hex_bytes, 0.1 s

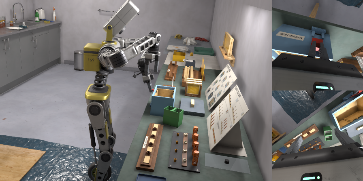R 122 482 1684, 0 100 0, 51 0 86, 110. L 151 693 1958, 34 94 -7, 19 0 98, 13. Base. Camera 810, 2 34 94, 100 -6 0

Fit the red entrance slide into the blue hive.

8008008008008008000007E980582F8058287FFFFF800800800
